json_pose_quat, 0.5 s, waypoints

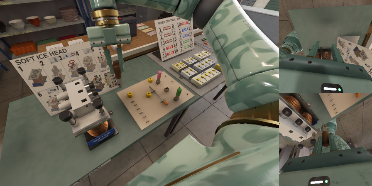R 432 -136 301, -35 11 -93, -33 -94 1, 21. L 538 276 271, -1 -1 -100, 96 -27 -1, 41. Base. Camera 149 -42 518, 54 -35 -76, -54 -84 0
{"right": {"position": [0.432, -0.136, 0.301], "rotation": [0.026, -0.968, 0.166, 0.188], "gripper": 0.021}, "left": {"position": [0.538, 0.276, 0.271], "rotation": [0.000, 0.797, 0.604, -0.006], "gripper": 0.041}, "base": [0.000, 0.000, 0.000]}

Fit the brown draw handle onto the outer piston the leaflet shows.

{"right": {"position": [0.431, -0.035, 0.335], "rotation": [0.061, -0.930, 0.315, 0.178], "gripper": 0.001}}
